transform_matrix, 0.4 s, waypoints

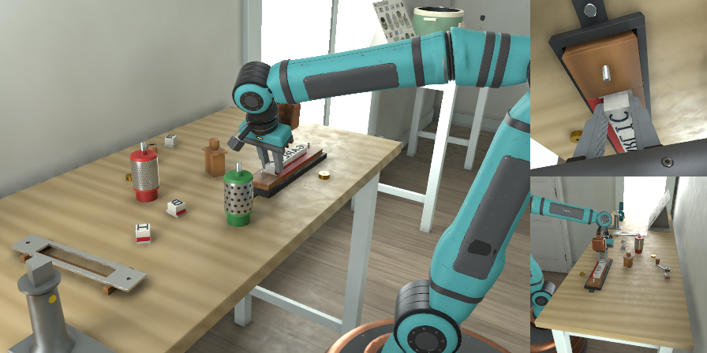R 461 43 45, 6 -40 -92, 100 5 4, 26. Camera -145 943 518, 52 -74 -42, -82 -58 2
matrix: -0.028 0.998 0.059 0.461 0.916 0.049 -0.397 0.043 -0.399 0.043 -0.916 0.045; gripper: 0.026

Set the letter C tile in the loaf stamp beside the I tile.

matrix: -0.044 0.999 0.019 0.462 0.916 0.048 -0.399 0.043 -0.399 0.000 -0.917 0.043; gripper: 0.020
